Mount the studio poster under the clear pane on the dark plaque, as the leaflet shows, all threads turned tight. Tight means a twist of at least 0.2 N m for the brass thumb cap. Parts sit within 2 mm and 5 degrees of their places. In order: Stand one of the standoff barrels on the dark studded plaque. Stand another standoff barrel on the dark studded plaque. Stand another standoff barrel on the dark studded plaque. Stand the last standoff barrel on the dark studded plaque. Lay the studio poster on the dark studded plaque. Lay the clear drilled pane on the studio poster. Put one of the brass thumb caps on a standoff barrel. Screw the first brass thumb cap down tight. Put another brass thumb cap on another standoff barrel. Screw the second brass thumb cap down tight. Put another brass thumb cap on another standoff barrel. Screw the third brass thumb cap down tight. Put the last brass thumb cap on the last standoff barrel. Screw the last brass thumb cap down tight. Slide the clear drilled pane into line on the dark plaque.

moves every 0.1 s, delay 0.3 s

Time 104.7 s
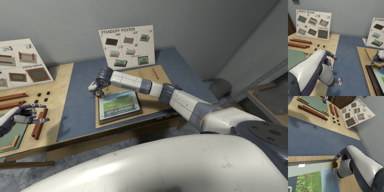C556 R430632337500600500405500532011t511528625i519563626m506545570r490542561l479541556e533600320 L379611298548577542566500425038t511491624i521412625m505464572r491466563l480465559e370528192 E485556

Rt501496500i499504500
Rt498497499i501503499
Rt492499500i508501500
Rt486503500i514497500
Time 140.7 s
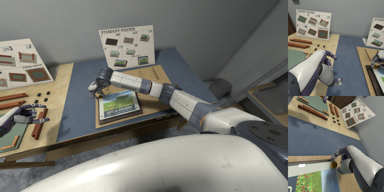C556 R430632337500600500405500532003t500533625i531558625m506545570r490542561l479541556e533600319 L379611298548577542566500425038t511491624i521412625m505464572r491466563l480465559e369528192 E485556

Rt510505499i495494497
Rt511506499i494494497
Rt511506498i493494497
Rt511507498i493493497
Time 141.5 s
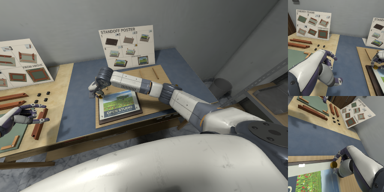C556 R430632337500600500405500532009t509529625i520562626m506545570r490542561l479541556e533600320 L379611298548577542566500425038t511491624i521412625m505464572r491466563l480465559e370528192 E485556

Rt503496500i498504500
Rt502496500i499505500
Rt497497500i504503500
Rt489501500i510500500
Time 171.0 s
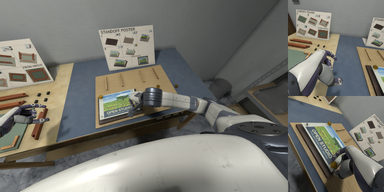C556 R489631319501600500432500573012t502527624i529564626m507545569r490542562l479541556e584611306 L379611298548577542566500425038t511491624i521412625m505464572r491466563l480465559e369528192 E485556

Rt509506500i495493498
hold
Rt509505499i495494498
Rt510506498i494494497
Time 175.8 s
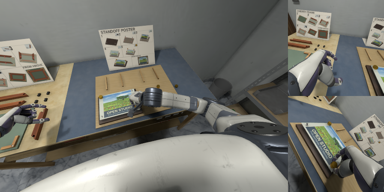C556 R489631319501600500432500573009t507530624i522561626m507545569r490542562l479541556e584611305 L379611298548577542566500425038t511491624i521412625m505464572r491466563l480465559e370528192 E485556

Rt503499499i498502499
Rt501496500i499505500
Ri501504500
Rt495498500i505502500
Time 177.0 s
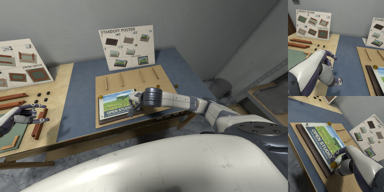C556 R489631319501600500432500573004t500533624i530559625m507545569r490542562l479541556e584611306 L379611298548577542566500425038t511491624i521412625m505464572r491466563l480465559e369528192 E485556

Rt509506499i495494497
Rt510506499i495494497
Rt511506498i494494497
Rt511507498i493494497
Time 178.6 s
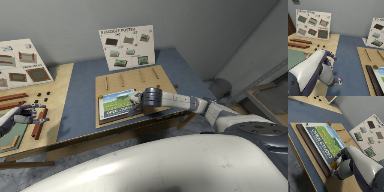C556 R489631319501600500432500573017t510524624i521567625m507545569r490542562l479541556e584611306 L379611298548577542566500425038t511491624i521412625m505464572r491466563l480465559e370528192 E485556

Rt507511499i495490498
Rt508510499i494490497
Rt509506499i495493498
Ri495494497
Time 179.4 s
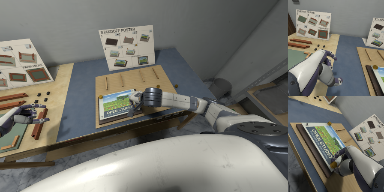C556 R489631319501600500432500573004t503533624i527558625m507545569r490542562l479541556e584611306 L379611298548577542566500425038t511491624i521412625m505464572r491466563l480465559e369528192 E485556

Rt510509497i494492497
Rt509510497i495491497
hold
Rt502498500i498503500
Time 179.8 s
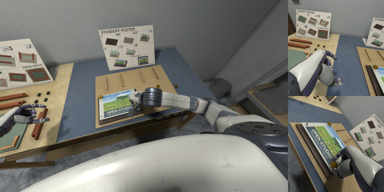C556 R489631319501600500432500573010t510529624i520562625m507545569r490542562l479541556e584611305 L379611298548577542566500425038t511491624i521412625m505464572r491466563l480465559e369528192 E485556

Rt501496500i500505500
Rt499496500i502505500
Rt494498500i507502500
Rt488502500i512497500
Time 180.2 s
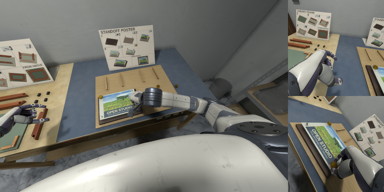C556 R489631319501600500432500573013t515527624i515564625m507545569r490542562l479541556e584611305 L379611298548577542566500425038t511491624i521412625m505464572r491466563l480465559e369528192 E485556

Rt485506500i513493500
Rt489508500i509492500
Rt497509499i502492499
Rt505511499i496491498
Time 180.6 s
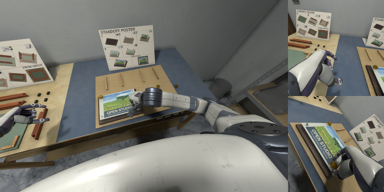C556 R489631319501600500432500573016t507525625i525566626m507545569r490542562l479541556e584611306 L379611298548577542566500425038t511491624i521412625m505464572r491466563l480465559e370528192 E485556

Rt509511498i494490497
Rt509506500i495493498
Rt509505500
Rt510505500i495494498
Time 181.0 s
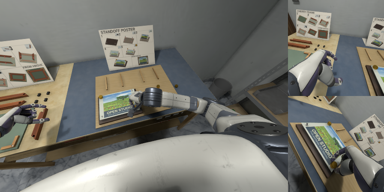C556 R489631319501600500432500573002t501534624i529558625m507545569r490542562l479541556e584611306 L379611298548577542566500425038t511491624i521412625m505464572r491466563l480465559e369528192 E485556

Rt510506498i494494497
Rt511506498i494494497
Rt511507498i494493497
Rt511508497i495492497
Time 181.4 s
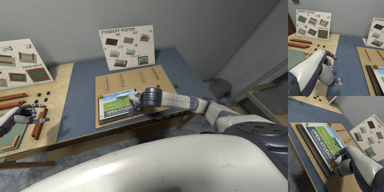C556 R489631319501600500432500573005t503532625i526559626m507545569r490542562l479541556e584611305 L379611298548577542566500425038t511491624i521412625m505464572r491466563l480465559e369528192 E485556

Rt510509497i495492497
hold
Rt504500500i497501500
Rt502497500i499504500
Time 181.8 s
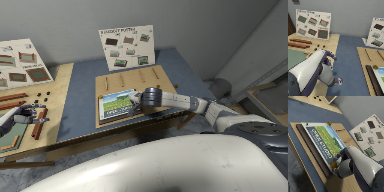C556 R489631319501600500432500573010t511528624i519562626m507545569r490542562l479541556e584611305 L379611298548577542566500425038t511491624i521412625m505464572r491466563l480465559e369528192 E485556

Rt501496500i500505500
R500500500t496497500i504503500
Rt490501500i510499500
Rt485505500i513495500
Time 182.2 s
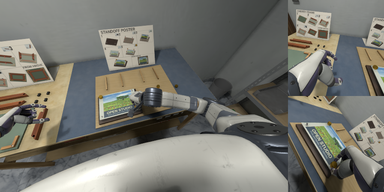C556 R489631319501600500432500573014t515526624i516565626m507545569r490542562l479541556e584611305 L379611298548577542566500425038t511491624i521412625m505464572r491466563l480465559e369528192 E485556

Rt487507500i512493500
Rt494508499i505492499
Rt502510499i498491498
Rt508511499i494489497
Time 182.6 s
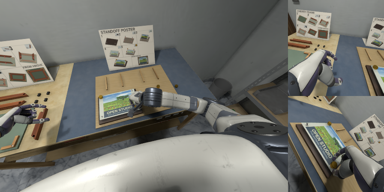C556 R489631319501600500432500573013t503527625i527565626m507545569r490542562l479541556e584611305 L379611298548577542566500425038t511491624i521412625m505464572r491466563l480465559e369528192 E485556

Rt509507500i495492498
Rt509506500
Rt509506499i495493498
Rt509506499i494494498
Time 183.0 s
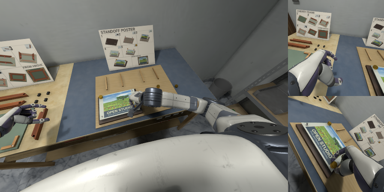C556 R489631319501600500432500573003t501534624i528558625m507545569r490542562l479541556e584611305 L379611298548577542566500425038t511491624i521412625m505464572r491466563l480465559e370528192 E485556

Rt510506498i493494497
Rt511506498i493493497
Rt512507498i494492497
Rt511509498i495491497
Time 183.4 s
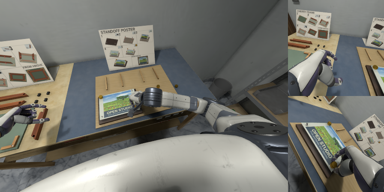C556 R489631319501600500432500573006t504532624i525560626m507545569r490542562l479541556e584611305 L379611298548577542566500425038t511491624i521412625m505464572r491466563l480465559e369528192 E485556

Rt510510497i497491497
Rt504500499i497500499
Rt502498499i499503499
Rt501496500i500504500
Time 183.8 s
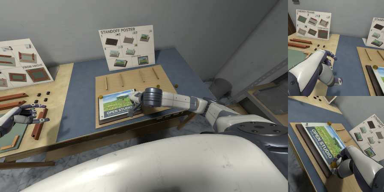C556 R489631319501600500432500573011t513528625i517563626m507545569r490542562l479541556e584611305 L379611298548577542566500425038t511491624i521412625m505464572r491466563l480465559e369528192 E485556

Rt498497500i502503500
Rt492499500i507501500
Rt486503500i512497500
Rt486507500i514493500
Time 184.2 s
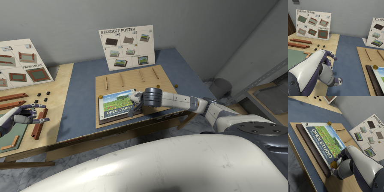C556 R489631319501600500432500573016t515525624i516566625m507545569r490542562l479541556e584611305 L379611298548577542566500425038t511491624i521412625m505464572r491466563l480465559e369528192 E485556

Rt491508500i508492500
Rt499509500i501491499
Rt506511499i495490498
Rt508510499i494490497
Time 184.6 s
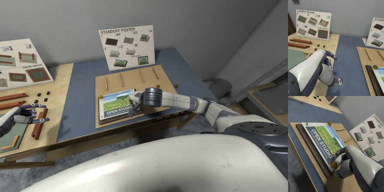C556 R489631319501600500432500573011t501528624i530563626m507545569r490542562l479541556e584611305 L379611298548577542566500425038t511491624i521412625m505464572r491466563l480465559e369528192 E485556

Rt509506500i495493498
Rt509505499
Rt510505499i495494497
Rt510506498i494494497
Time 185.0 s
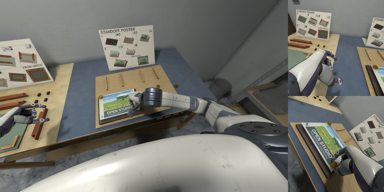C556 R489631319501600500432500573002t501534624i528558625m507545569r490542562l479541556e584611305 L379611298548577542566500425038t511491624i521412625m505464572r491466563l480465559e369528192 E485556

Rt511506498i494494497
Rt511507498i494493497
Rt511508498i494492497
Rt510509497i495491497
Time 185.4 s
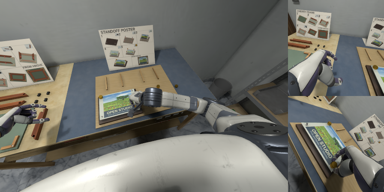C556 R489631319501600500432500573007t505531624i524561626m507545569r490542562l479541556e584611305 L379611298548577542566500425038t511491624i521412625m505464572r491466563l480465559e369528192 E485556

Rt509510497
Rt504499500i498501500
Rt502496500i499504500
Rt499496500i500504500
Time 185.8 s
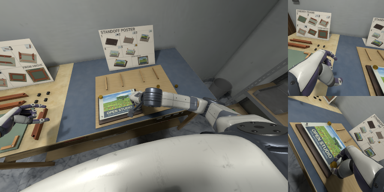C556 R489631319501600500432500573011t513528624i517563626m507545569r490542562l479541556e584611305 L379611298548577542566500425038t511491624i521412625m505464572r491466563l480465559e369528192 E485556

Rt495498500i505502500
Rt488502500i511499500
Rt485506500i514495500
Rt489508499i511493499
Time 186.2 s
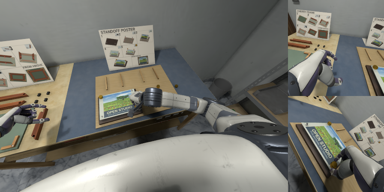C556 R489631319501600500432500573017t515524624i516567626m507545569r490542562l479541556e584611305 L379611298548577542566500425038t511491624i521412625m505464572r491466563l480465559e369528192 E485556

Rt496509499i504492499
Rt504510499i497490498
Rt508510499i494489497
Rt509506500i495492498
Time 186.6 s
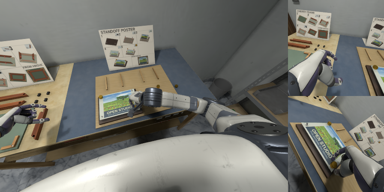C556 R489631319501600500432500573008t500530624i530562625m507545569r490542562l479541556e584611305 L379611298548577542566500425038t511491624i521412625m505464572r491466563l480465559e369528192 E485556

Ri496493498
Rt509505500i495494498
Rt510505499i494494497
Rt511506498i494494497
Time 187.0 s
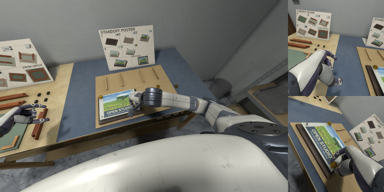C556 R489631319501600500432500573003t502534624i528558625m507545569r490542562l479541556e584611305 L379611298548577542566500425038t511491624i521412625m505464572r491466563l480465559e369528192 E485556

Rt511507498i493493497
Rt511508497i494493497
Rt511509497i495492497
Ri496491497
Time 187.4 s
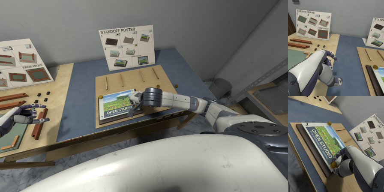C556 R489631319501600500432500573008t506530624i524561626m507545569r490542562l479541556e584611305 L379611298548577542566500425038t511491624i521412625m505464572r491466563l480465559e370528192 E485556

Rt504500500i497500500
Rt502497500i498503500
Rt501496500i500505500
Rt498497500i503503500
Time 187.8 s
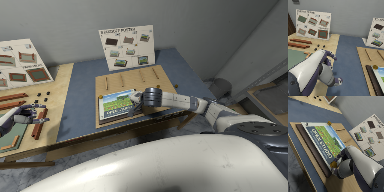C556 R489631319501600500432500573011t514528624i516563625m507545569r490542562l479541556e584611305 L379611298548577542566500425038t511491624i521412625m505464572r491466563l480465559e369528192 E485556

Rt491500500i509500500
Rt486504500i513496500
Rt486507500i513493500
Rt493508499i507492499
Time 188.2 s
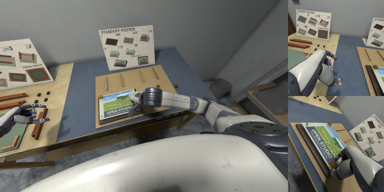C556 R489631319501600500432500573017t514524624i517568626m507545569r490542562l479541556e584611305 L379611298548577542566500425038t511491624i521412625m505464572r491466563l480465559e370528192 E485556

Rt501510499i500491498
Rt507511499i495490498
Rt508510499i494490498
Rt509506500i495493498
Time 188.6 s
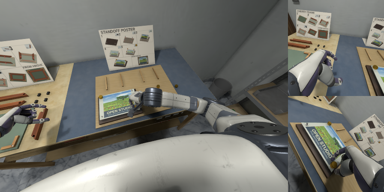C556 R489631319501600500432500573007t499531624i531560625m507545569r490542562l479541556e584611305 L379611298548577542566500425038t511491624i521412625m505464572r491466563l480465559e369528192 E485556

hold
Rt510505499i495494497
Rt511505498i494494497
Rt511506498i493494497
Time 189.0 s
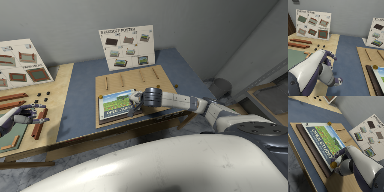C556 R489631319501600500432500573003t502534624i528558626m507545569r490542562l479541556e584611305 L379611298548577542566500425038t511491624i521412625m505464572r491466563l480465559e369528192 E485556

Rt511507498i493493497
Rt511509498
Rt510510497i496491497
hold
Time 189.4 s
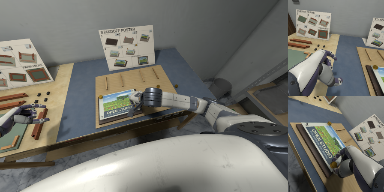C556 R489631319501600500432500573009t507530624i522562626m507545569r490542562l479541556e584611305 L379611298548577542566500425038t511491624i521412625m505464572r491466563l480465559e369528192 E485556

Rt503498500i497502500
Rt501496500i499505500
Rt499496500i501504500
Rt494498500i507502500
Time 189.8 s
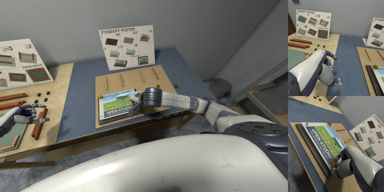C556 R489631319501600500432500573011t514528624i516563626m507545569r490542562l479541556e584611305 L379611298548577542566500425038t511491624i521412625m505464572r491466563l480465559e369528192 E485556

Rt488503500i512498500
Rt486507500i514494500
Rt490508499i510492499
Rt497509499i502492499
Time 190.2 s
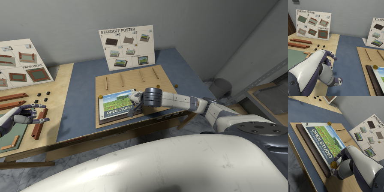C556 R489631319501600500432500573017t511524625i519567626m507545569r490542562l479541556e584611305 L379611298548577542566500425038t511491624i521412625m505464572r491466563l480465559e370528192 E485556

Rt505510499i496490498
Rt508510499i494490497
Rt509506500i495493498
hold
